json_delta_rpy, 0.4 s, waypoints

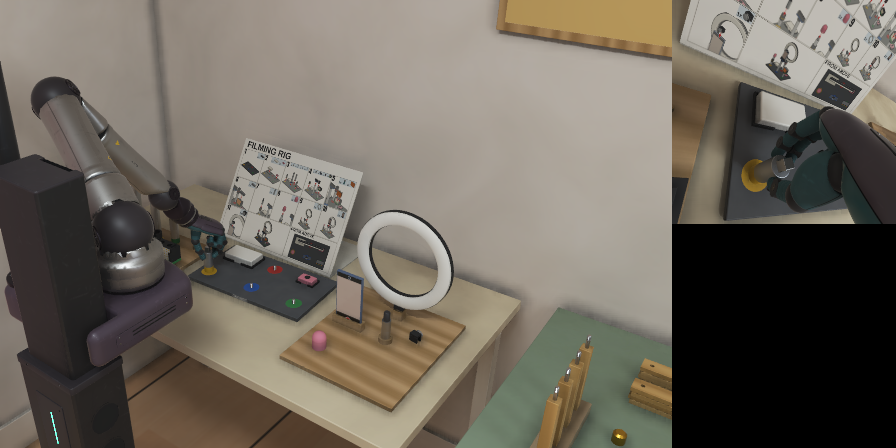R 458 189 812, -1 0 -100, 93 -35 -1, 16, tips 15 29 125, 24 62 126, 7 59 124, -10 41 58, -21 41 52. Base. Camera -680 -1016 1781, 72 50 -47, 58 -81 2

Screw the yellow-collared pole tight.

{"arm": {"position": {"x": 0.9, "y": 4.2, "z": 2.1}, "rotation": {"roll": 0.0, "pitch": -0.9, "yaw": -53.1}, "grip": 0.02, "thumb": {"thumb_x": 3.4, "thumb_y": 20.3, "thumb_z": -6.3}, "index": {"index_x": -1.8, "index_y": -10.8, "index_z": -4.1}, "middle": {"middle_x": -0.5, "middle_y": -6.1, "middle_z": -3.0}, "ring": {"ring_x": 0.0, "ring_y": 0.7, "ring_z": -1.3}, "little": {"little_x": 0.1, "little_y": 0.6, "little_z": -1.3}}, "base": {"forward": -0.4, "left": -0.3, "turn_left": 0.0}}
